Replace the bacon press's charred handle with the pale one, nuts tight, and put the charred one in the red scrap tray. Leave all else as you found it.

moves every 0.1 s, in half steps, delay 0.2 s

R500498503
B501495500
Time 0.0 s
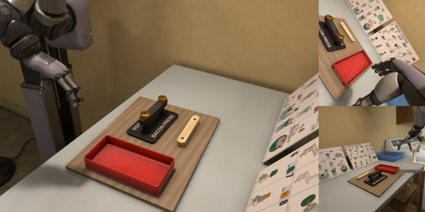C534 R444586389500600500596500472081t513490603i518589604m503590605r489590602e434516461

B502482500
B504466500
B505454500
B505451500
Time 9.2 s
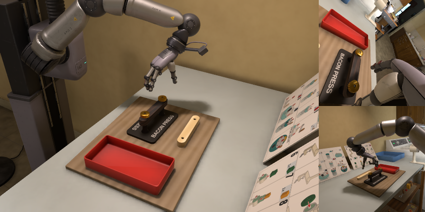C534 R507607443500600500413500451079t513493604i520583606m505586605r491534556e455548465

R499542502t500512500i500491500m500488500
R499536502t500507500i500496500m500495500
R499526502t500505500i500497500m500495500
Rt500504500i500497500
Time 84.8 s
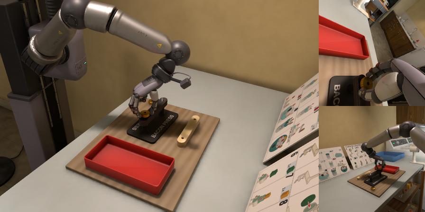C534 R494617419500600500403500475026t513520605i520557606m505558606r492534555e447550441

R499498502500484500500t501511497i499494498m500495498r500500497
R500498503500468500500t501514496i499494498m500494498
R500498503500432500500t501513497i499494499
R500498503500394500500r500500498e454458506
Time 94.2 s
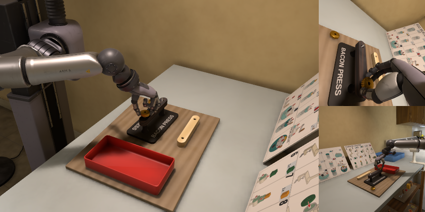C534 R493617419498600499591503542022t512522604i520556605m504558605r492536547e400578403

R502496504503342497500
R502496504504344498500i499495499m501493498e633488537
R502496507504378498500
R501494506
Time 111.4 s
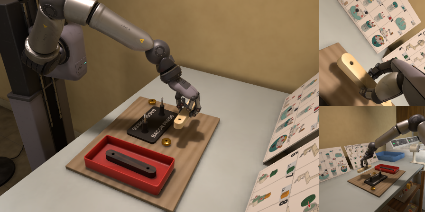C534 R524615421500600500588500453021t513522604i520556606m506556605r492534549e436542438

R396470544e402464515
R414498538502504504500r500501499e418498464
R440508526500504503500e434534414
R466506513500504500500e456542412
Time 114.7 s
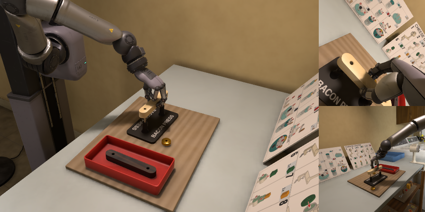C534 R500616431500600500586500448021t513522604i520556606m506556605r492536547e413538432

R500514503
R500516503
R499516502
R499516502
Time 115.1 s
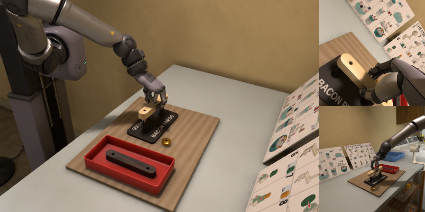C534 R501618430500600500586500449021t514522604i520556606m505555605r492536547e415538432

R499514502m499493497
R499514502
R500512503e505504497
R500510503498500499500
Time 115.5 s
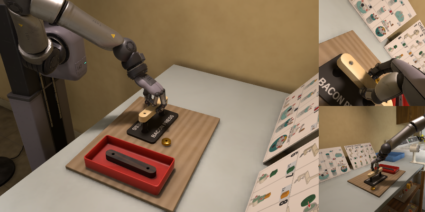C534 R500621430500600500586500449021t514522604i520555606m505555605r492536547e416538432

hold
hold
hold
hold
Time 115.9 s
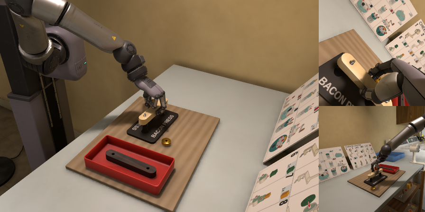C534 R500622430500600500586500449021t513522604i520555606m504556605r492536547e417539432

R499500502500498500500t501511497i499494498m500495498
R499500502500496500500t500503500i500498500m500498500
R499500502500494500500t500499500i500501500m500501500
R500498500500494500500t500498500i500502500m500502500
R500490503t500497500i500503500m500503500
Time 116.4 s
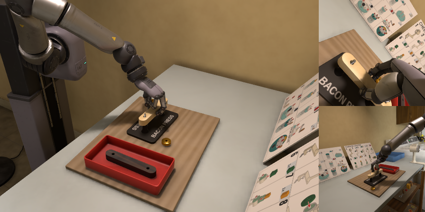C534 R500623431500600499586500449022t513521604i520556606m505556605r492536547e417539432

R500480503t500496500i500505500m500504500
R500466503t500494500i500507500m500506500r500499504
R501456506500496500500m500505500
R498450524500474500500m501504500r500499505
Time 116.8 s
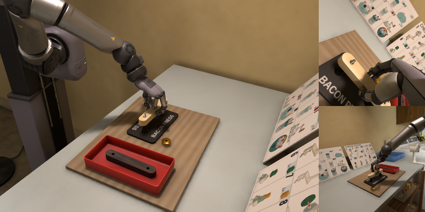C534 R500622430500600500587500452029t513518604i520560606m505559605r492536547e416539431

R498452550500450500500r500499505e462524458
R495466584500430500500e470532452
R494484614500420500500e489532457
R493510634500416500500e512530466
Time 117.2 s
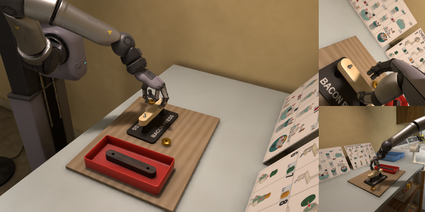C534 R500615433500600500592500460039t513514604i520565606m505565605r492534553e411540429

R495532638500414500500e534532471
R494552620500414500500e546544463
R496564593502414501500e551562454
R496564559502414501500e545584439
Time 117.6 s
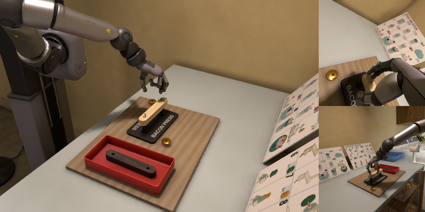C534 R499615451500600499600500502039t513513604i520565606m506565605r492534555e411544423

R499556533503420500500e535596436
R499536514501440498500
hold
hold
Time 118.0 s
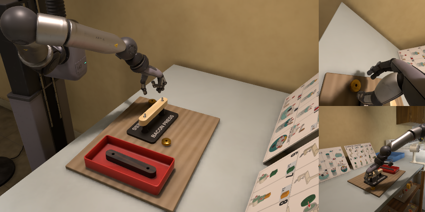C534 R499624463499600500589501545039t513513604i520565606m506565605r492534555e419555416

hold
R500500503500498500500
hold
hold
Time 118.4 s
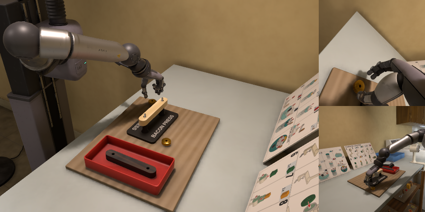C534 R499626463500600500581500558039t513513604i520565606m506565605r492534555e420560412

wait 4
R500502503
hold
hold
hold
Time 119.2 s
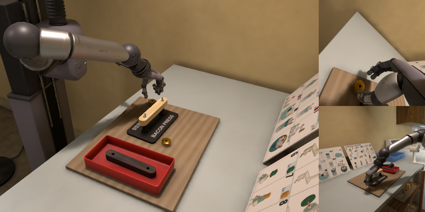C534 R499627463500600500581500559039t513513604i520565606m506565605r492534555e420561412

hold
R500510500
R500520500
R500532500
R500536500
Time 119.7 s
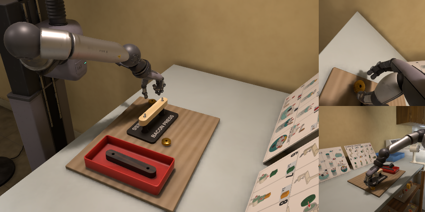C534 R499627463500600500581500559039t513513604i520565606m506565605r492534555e420561412

R502532501
R500526503
hold
hold
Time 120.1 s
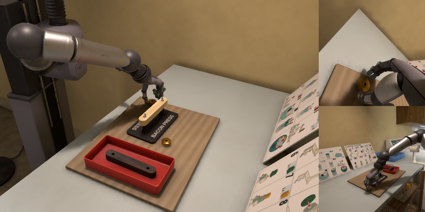C534 R499632463500600500581500559039t513513604i520565606m506565605r492534555e422561412

R499502502
hold
hold
hold
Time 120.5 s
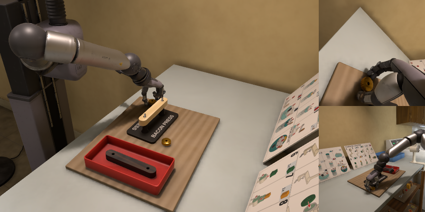C534 R499634463500600500581500559039t513513604i520565606m506565605r492534555e423561413

Rt500504500i500495500m500496500
Rt500512500i500488500m500488500
Rt500506499i500497499m500498499
Rt500501500i500496499m500498500
Rt500502499i500496499m500497499
Rt500510498i499491499m500492499r500500499
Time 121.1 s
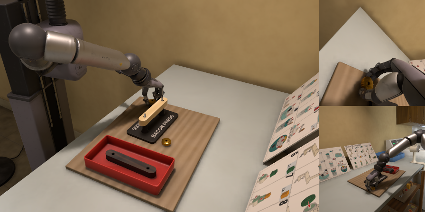C534 R499634463500600500581500559025t513520604i520557606m506558605r492534555e423561413

Rt501517496i499490498m499491497r500500497
Rt501514497i499493498m499494498
R500496503
R500484503r500500498
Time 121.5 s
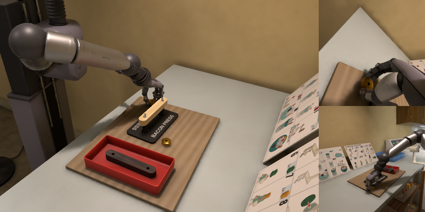C534 R499634463500600500581500559022t513521604i520555605m505556605r492534554e423561413

R502466501499494502500r500500498
R503440497499468502500
R505416488499436502500r500500498
R514396465499410502500
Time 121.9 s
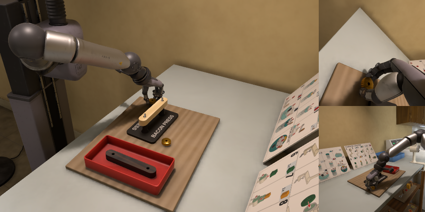C534 R499633463500600500581500559022t513521604i520555605m505556605r492534551e422561412

R523384438502396501500t501514496i499493498m500494498r500501498
R532398417503390500500t502516496i499492498m500493498
R535424407506388499500t502518495i498491498m500492498
R533458416504386498500t502519494i498490497m500491497r500501499
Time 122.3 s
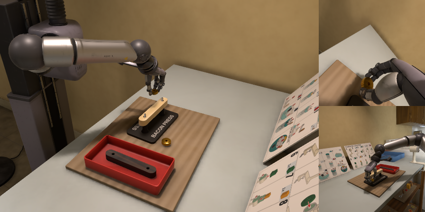C534 R501619458499600498554502584022t513521604i520555605m505556605r492534549e424567410

R526484434503392500500
R515498460501420498500
R507502482500452500500
hold
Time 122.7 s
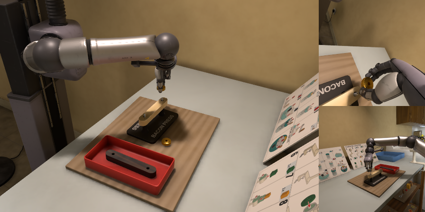C534 R506610445500600500499500600021t513522604i520555605m505556605r492535548e437570414

hold
R499500502
hold
R499500502
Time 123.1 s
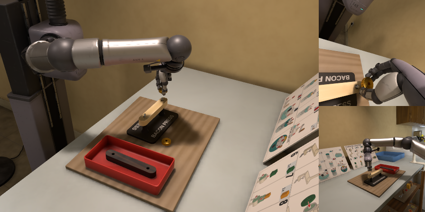C534 R507610442500600500478500598021t513522604i520555605m505556605r492536547e442571417

R497508503
R496516502
R496522502
R499520502
R499516502t501515496i499491497m500492497r499501499
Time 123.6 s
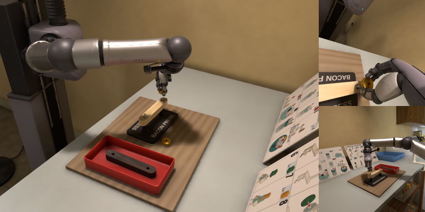C534 R507612442500600500478500598021t513522604i520555605m505556605r492536547e442572417

R499510502t500512497i499493498m500494498
hold
hold
Rt501513497
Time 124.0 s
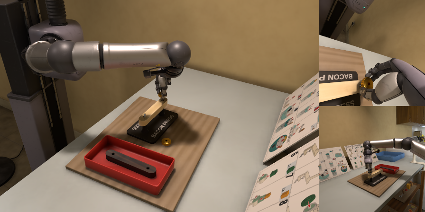C534 R507615442500600500478500598022t513521604i520555605m505556605r491536547e442573417

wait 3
R499500504
R499502504e500506497
R499506504e501510496
R499508504
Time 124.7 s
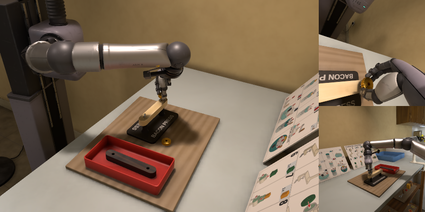C534 R507615442500600500478500598022t512521604i520555605m505556605r491537547e442573416

R497510503
R497510503
hold
hold
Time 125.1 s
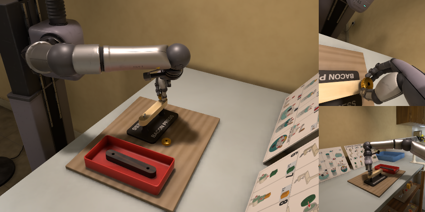C534 R507617443500600500478500598022t512521604i520555605m505556605r491537547e442574416

Rt502514496i499493498
hold
Rt502516495i499492497m500493497
Rt503518495i499491498m500492497
R500500503500504500500t502517495
R500500503500512500500t502514497i499493498m500494498
R500500500500526500500i498493498
R500500500500540500500
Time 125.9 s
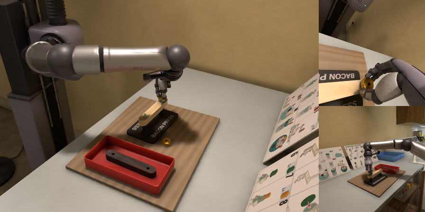C534 R507617443500600500478500598021t512521604i520554605m505556605r491537547e442574416

R500500500498568499500t502513497i499494498
R500500500497602500500
R500500500498632499500
R499500502500648500500e392478465
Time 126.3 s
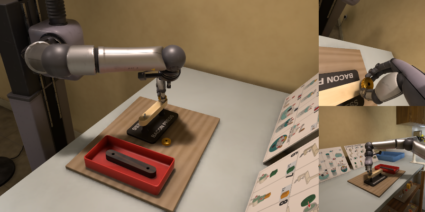C534 R507617443500600500496500600022t512521604i520554605m505556605r491537547e438574413

R499500502503652497500
R500500503503648497500t502511497i498492498
R501500506504644495500e444404537
R501500506501638496500e473356586
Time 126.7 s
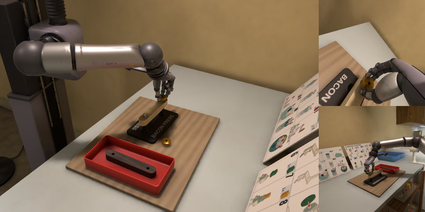C534 R507617443499600498562503578022t512522604i521555605m505557605r491537547e423570408

R499498504501636496500
R499498502500636497500
R498498499500640497500
R498498499500646497500t505512497i499494498m501494498
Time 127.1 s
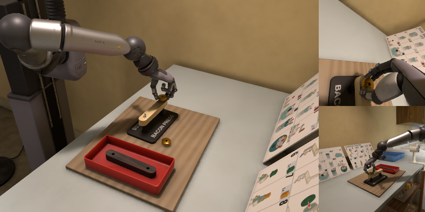C534 R507617443499600499599501516022t511521604i520554605m505557605r491537547e417553417

R498498499498652496500
R500496500497658497500
R502498501497660497500e590502639
R502498501496660499500
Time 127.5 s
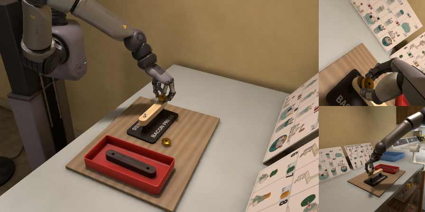C534 R507617443499600501584502445022t512522604i520555605m506558605r491537547e424534446

R500498503496658499500e597544578
R500498503497658500500
R502498504498658499500
R500498503498658499500e593576510
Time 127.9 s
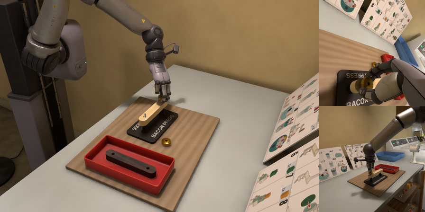C534 R508617442500600500515500401022t513521604i520555605m506557605r491537547e438535465

R499498502500656500500
R499496502500628500500
R499496502500582500500
hold
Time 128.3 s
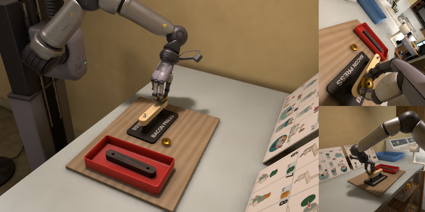C534 R508617442500600500436500423022t513521604i520555605m506557605r491537547e452546468

hold
hold
R500498503500502500500
hold
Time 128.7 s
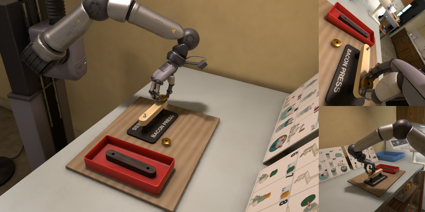C534 R508617442500600500414500450022t513521604i520555605m506557605r491537547e457551466

hold
Rt502511498m499494498
R500498503500496500500t501505499i499496499m500497499
R500498503500486500500t500499500i500501500m501500500
R500498503500450500500t500498500i500502500m500502500
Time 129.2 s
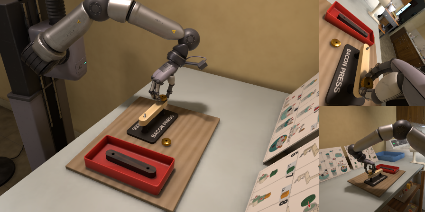C534 R508617442500600500413500451022t513521604i520555605m506557605r491537547e457551466

R501498506500410500500t500497500i500503500m500503500e456452515
R501498506500378500500t500496500i500503500m500503500
R498496506500360500500t500497500i500503500m500503500
R497496503500354500500e413430493
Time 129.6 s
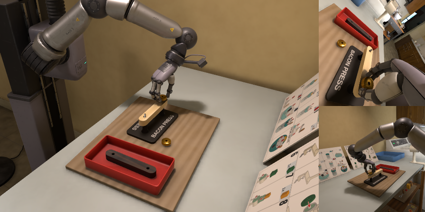C534 R508617442500600500424500435027t513519604i520558605m506560605r491537547e455549468

R496496505500354500500i500503500r500499504
R498498506500354500500i500502500r501497505e408446455
R498498506500354500500r501498506
R498500506500354500500r500499505e411470413
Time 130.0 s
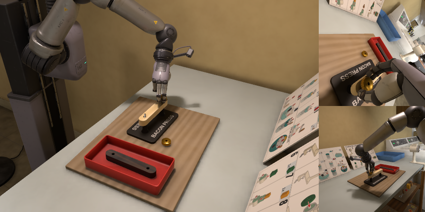C534 R508617442500600500488500401033t513517604i520561605m506562605r491536547e443538468

R498500506500352500500t499499500m499500500
R496500505500352500500r500500502
R496500505500354500500e424540331
R497500503500358500500r500500501
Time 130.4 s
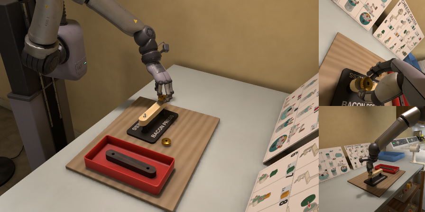C534 R507617443500600500561500420034t513516604i520563605m506563605r491534554e429532456

R499498502501362498500
R500500500500364497500e460654313
R500498497500366497500
R498498493500364497500
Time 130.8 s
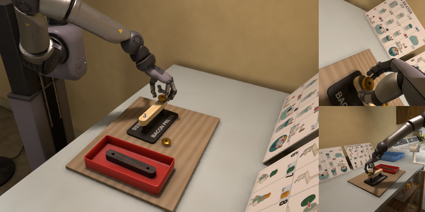C534 R507617444498600500599502484034t512516604i520563605m505563605r491534555e419540430

R498496493501360498500
R498498493501356498500
R500498497501352498500
R500498500503350497500
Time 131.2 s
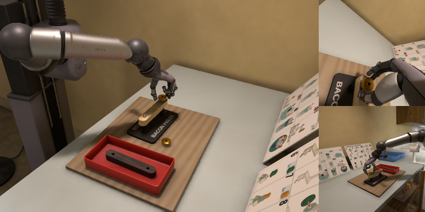C534 R507617443498600499585502552034t512516604i520563605m505563605r491534555e418563410

R500496503504350498500
R501498506504350498500
R501498506503352500500e618524564
R501498506503378500500
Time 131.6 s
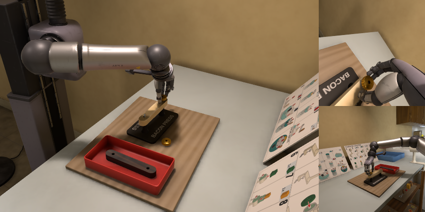C534 R507617442499600498525502597034t512516604i520563605m505563605r491534555e431571411

R499498504502422501500
hold
R496498502
hold
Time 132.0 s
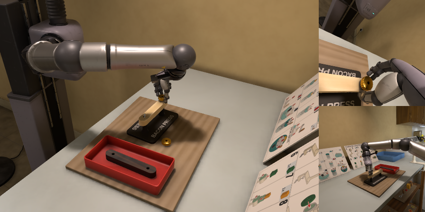C534 R507617443500600500459500591034t512516604i520563605m505563605r491534555e446574420

R499498504500498500500
hold
hold
R499498502i500499500m500499500
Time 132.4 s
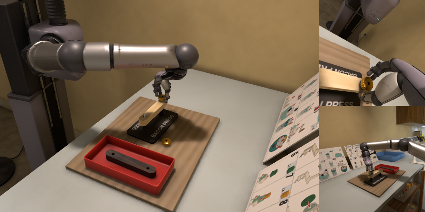C534 R507617442500600500454500589034t512516604i520563605m505563605r491534555e448574421

R499498502500502500500t500505500i500495500m500495500
R499498502498504499500
R499498502498506499500i500495500m500495500
R497498500498508499500t500504500i500495500m500496500
R499498502500516500500t500502499i500499499m500499499
